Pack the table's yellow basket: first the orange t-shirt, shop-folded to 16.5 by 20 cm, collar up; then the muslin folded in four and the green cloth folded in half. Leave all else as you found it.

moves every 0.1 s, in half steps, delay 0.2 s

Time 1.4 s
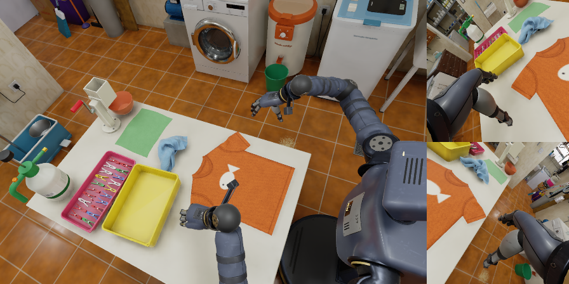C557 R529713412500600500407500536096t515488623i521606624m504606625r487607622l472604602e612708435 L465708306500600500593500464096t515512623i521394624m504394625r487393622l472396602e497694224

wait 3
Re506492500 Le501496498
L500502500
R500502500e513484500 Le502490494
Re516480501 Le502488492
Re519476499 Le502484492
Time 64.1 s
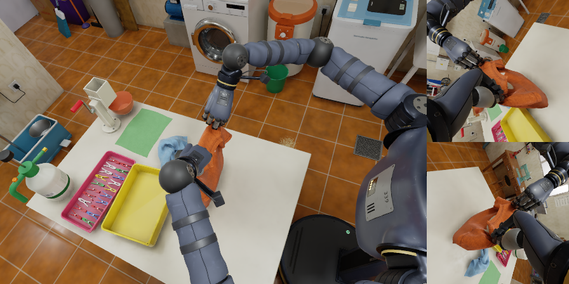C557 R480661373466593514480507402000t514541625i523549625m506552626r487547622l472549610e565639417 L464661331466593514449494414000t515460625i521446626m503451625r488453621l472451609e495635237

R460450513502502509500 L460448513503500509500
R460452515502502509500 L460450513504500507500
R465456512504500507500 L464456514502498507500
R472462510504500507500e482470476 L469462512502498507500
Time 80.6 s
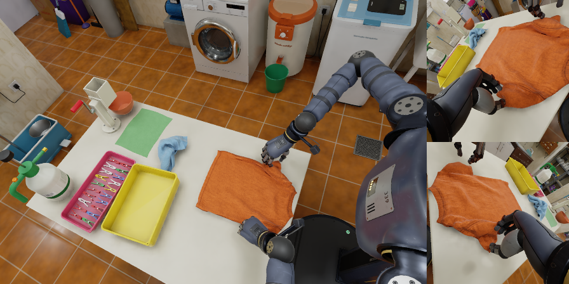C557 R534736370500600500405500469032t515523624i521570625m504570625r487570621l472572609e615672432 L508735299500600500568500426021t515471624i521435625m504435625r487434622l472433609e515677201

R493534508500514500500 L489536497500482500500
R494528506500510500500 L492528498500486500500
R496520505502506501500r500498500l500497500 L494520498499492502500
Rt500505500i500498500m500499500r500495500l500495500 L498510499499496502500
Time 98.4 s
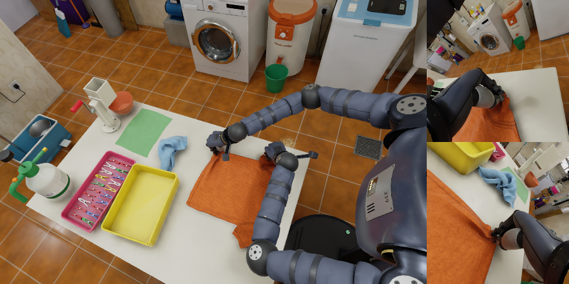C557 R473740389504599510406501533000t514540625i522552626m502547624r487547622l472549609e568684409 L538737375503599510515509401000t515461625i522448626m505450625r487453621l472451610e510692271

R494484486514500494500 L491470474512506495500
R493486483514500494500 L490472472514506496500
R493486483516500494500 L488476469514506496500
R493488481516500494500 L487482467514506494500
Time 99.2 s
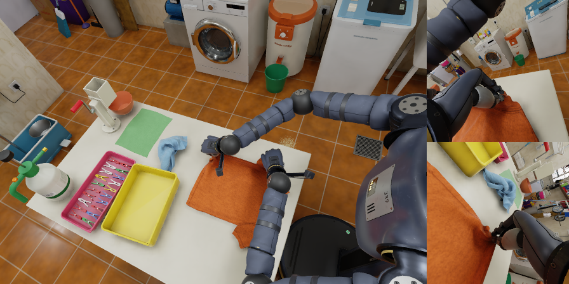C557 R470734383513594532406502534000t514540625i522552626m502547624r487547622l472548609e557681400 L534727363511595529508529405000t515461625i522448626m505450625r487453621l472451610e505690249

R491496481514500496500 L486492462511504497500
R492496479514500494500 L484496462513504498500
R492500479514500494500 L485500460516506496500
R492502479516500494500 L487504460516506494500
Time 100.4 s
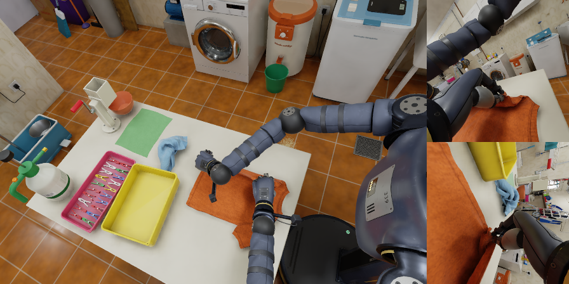C557 R466735373522579557406502534000t514541625i522552626m502547624r487547622l472548609e545680380 L526729343521581555503555417000t515460625i522447626m505450625r487453621l472451610e505681222

R500500500
hold
hold
hold
L502500501
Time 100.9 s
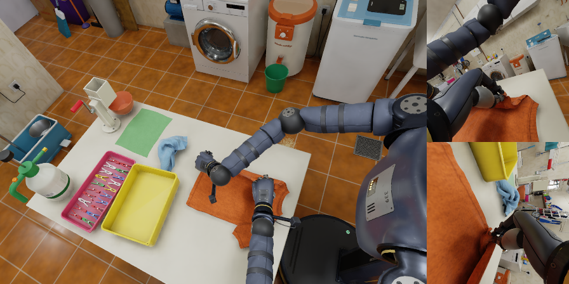C557 R466735372522579557406502534000t514541625i522552626m502547624r487547622l472548609e545679380 L526729343521581555502555417000t515460625i522447626m505450625r487453621l472451610e505680222

L504500501
hold
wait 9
R499500498502500501500 L499500496
R497502495502500499500 L498504491502500499500
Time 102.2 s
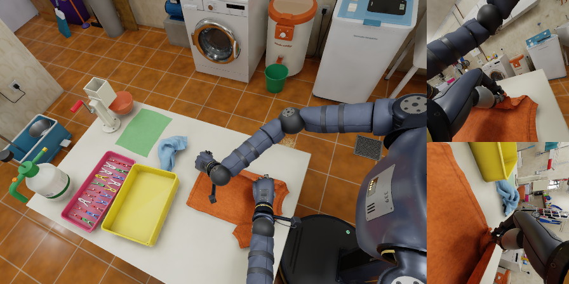C557 R466735372522579557406502534000t514541625i522552626m502547624r487547622l472548609e545679380 L526729343521581555502555417000t515460625i522447626m505450625r487453621l472451610e505681222

R496504493505500497500 L495508488505500497500
R497504489 L494510486507500498500
R496506486505500497500 L493514481507502498500
R495508488507500498500 L494516479509502498500
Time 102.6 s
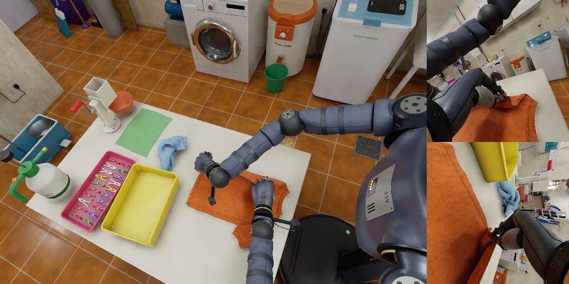C557 R466736371523577559406502534000t514541625i522552626m502547624r487547622l472548609e544679377 L525731341522579557503558419000t515460625i522447626m505450625r487453621l472451610e505679220

R496508486507498498500 L491518481509502498500
R495510488507498498500 L493522481507502498500
R495512488507500498500 L494522484507502498500
R497512491507500498500 L496522486507500498500
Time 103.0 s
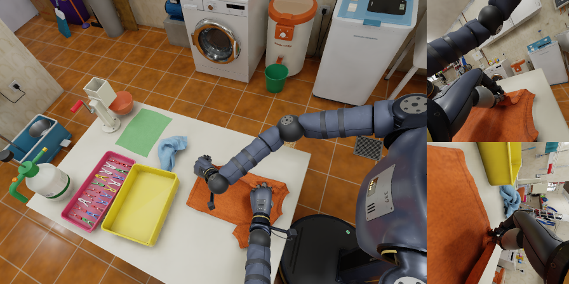C557 R465738368524574563406502534000t514541625i522552626m502547624r487547622l472548609e543680371 L524735337524575562503563422000t515460625i522447626m505450625r487453621l472451610e504677220

R498512491507500498500 L495520488507500498500
R498510493505500497500 L497518489504502499500
R499508496504500499500 L498514493504502499500
R499506498 L499510496
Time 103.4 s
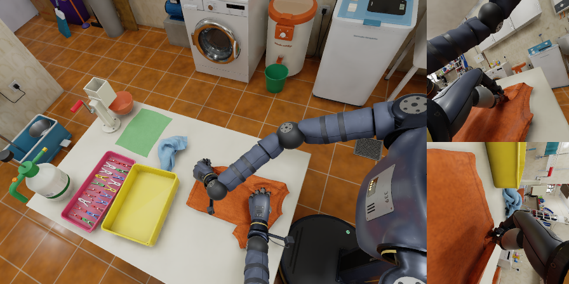C557 R464740367526570566406503534000t514541625i522552626m502547624r487547622l472548609e542681365 L523739334525572565503567425000t515460625i522447626m505450625r487453621l472451610e504678220

L501506498
R500500500
hold
hold
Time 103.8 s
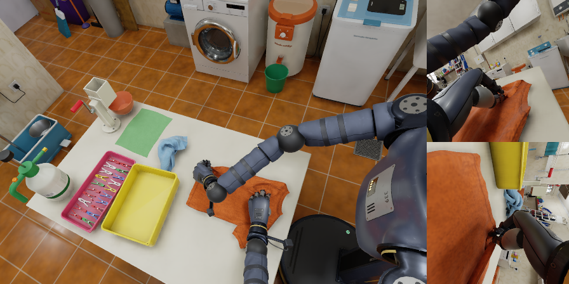C557 R464741366526569567406502534000t514541625i522552626m502547624r487547622l472548609e542681363 L523740333526571566503567426000t515460625i522447626m505450625r487453621l472451610e505679220

R499502504501500498500t505536481m502494497l500501500 L499498502t504464481
R500502508499500498500t504526487i498485493m502499498r500504501l499505500 Lt503474488i498516493m500504497r500495501l499496500
R497500510t502505496i499502499m501510500r499514501l499512501 L500494500502500501500t501495496i499500498m499493499r499487501l499489500
R495500511496500501500t500489499i499511499m501516501r500516500l500517500 L499492498t500510499i499494498m499485500r500485501l499481501
R493500510495500503500t500485500i497514499r501511499l501514500 L497490495498500501500t499514500i499486500m500487500r501490500l500488500
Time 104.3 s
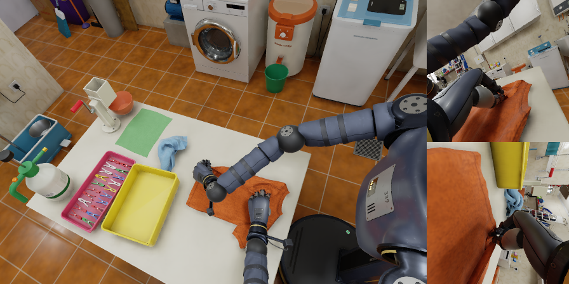C557 R464741367526569567406503534000t515541624i524553626m503549624r487549622l472551609e542681364 L523740334526571566503567426000t516460625i522447627m504449625r487451622l472449610e505678220

R493498508495500503500t500483502i497513499m501514502r501508499l501507499 L498490491496500501500t500515501i499486500m500489501r501492499l501494499
R494496505495500503500t500492501i499506500m500506501l501504500 L497488489493500502500t500507500i500492500m500496500r500495499l502497499
R494492505491500503500t500498500i499501500m500502500 L494486486493500504500t500501500i500499499m500499500
R497482503484498504500t500502500i500498500 L493480483488500505500m500501500r500498500
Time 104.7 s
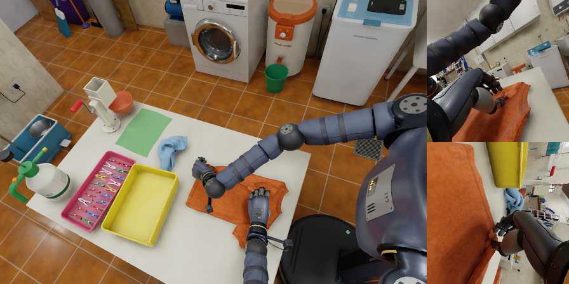C557 R462741369525572565406503534024t515527624i521567625m504566625r488564621l472566609e542681365 L522738332525572565502566425025t515473624i521433626m504434625r488437622l472435609e504676218

R501470502480496504500 L489474482484500506500i500501500l500499500
R512458502474494505500 L482464478479500508500
R521448500469490505500e521482590 L473456473474500509500
R529442494467486505500 L465452471472500510500
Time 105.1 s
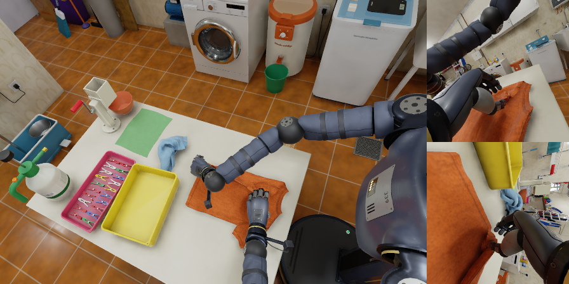C557 R462737369522580556405504531023t515528624i521566625m504566625r488566621l473568610e544679377 L520733328522579557500559419024t515473624i521434625m504434625r488434621l473432609e503666214

R535444488466484502500 L461452471471500512500
R535454488470484501500 L458460473472502510500
R531468488474484503500 L461470476474500509500
R519484491 L473482486483500507500
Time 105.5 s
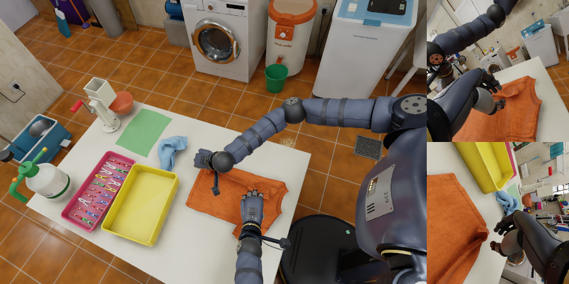C557 R468725367514592537402507520023t515528624i521566625m504566625r488566621l473568610e551676394 L512724321515590540496541409024t515472624i521434625m504434625r488434621l473432609e500641217

R507496498494498498500
R499500498
R499502498500500500500
L500500500
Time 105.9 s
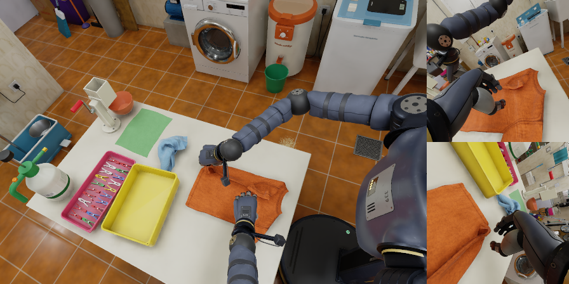C557 R471722365512595529401508514023t515528624i521566625m504566625r488566621l473568610e553677398 L507721318511595531494531405023t515472624i521434625m504434625r488434621l473432609e500632221

hold
hold
hold
hold
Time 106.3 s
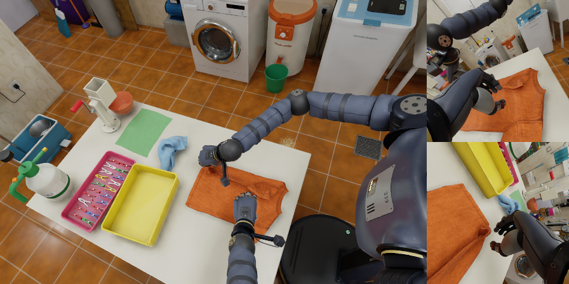C557 R471722365511595529401508513023t515528624i521566625m504566625r488566621l473568610e553677398 L507721318511595531494531405023t515472624i521434625m504434625r488434621l473432609e500632221

Le501508490
Le502516486
Le502516486
R500498500 Le502512486
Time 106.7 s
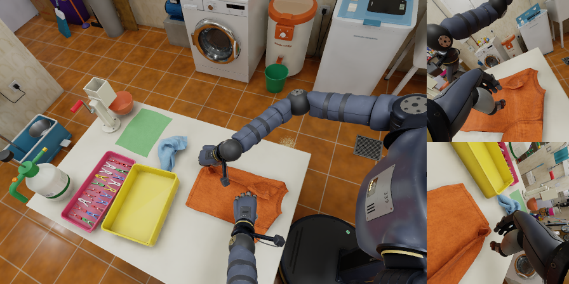C557 R471722365511595529401508513023t515528624i521566625m504566625r488566621l473568610e553677398 L507721318511594531494531405023t515472624i521434625m504434625r488434621l473432609e500634219

Le502512486
Le502514492
Le502516492
hold
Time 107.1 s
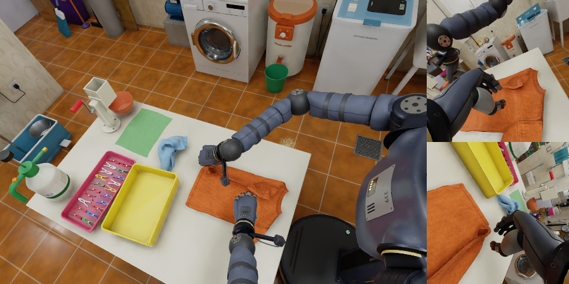C557 R471722365511595529401508513023t515528624i521566625m504566625r488566621l473568610e553677398 L507721318511595531494531405023t515472624i521434625m504434625r488434621l473432609e501637217

Le502514492
Le503518490
hold
Le502516492
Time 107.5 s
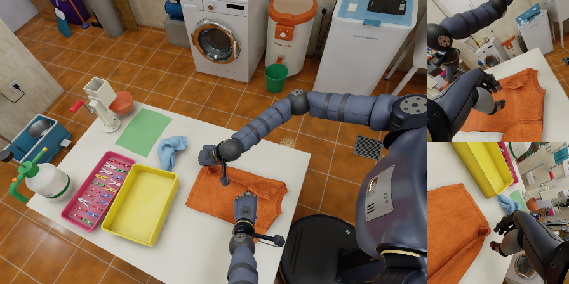C557 R471722365511595529401508513023t515528624i521566625m504566625r488566621l473568610e553677398 L507721318511595531494531405023t515472624i521434625m504434625r488434621l473432609e501639215

Le503522489
Le505522485
Le505520485
Le505526489
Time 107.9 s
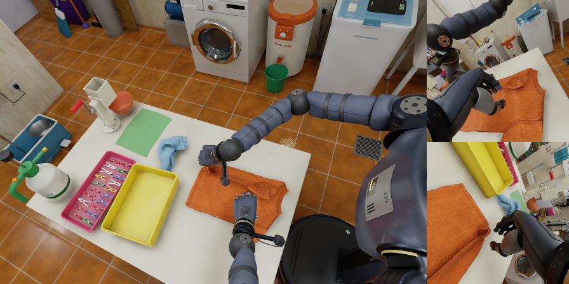C557 R471722365511595529401508513023t515528624i521566625m504566625r488566621l473568610e553677398 L507721318511595531494531405023t515472624i521434625m504434625r488434621l473432609e502643213

Le507530485
Re500500500 Le510536482
Le512542483
Le513550483
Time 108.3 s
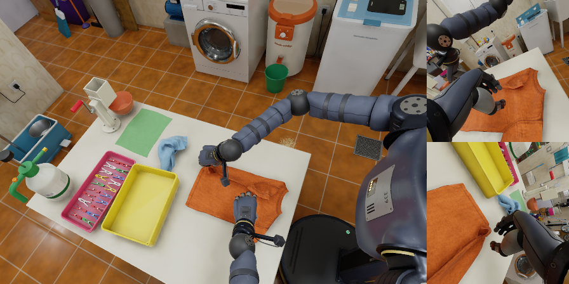C557 R471722365511595529401508513023t515528624i521566625m504566625r488566621l473568610e553677398 L507721318511595530494531405023t515472624i521434625m504434625r488434621l473432609e503649210

Le515552484
hold
Le506518495
hold
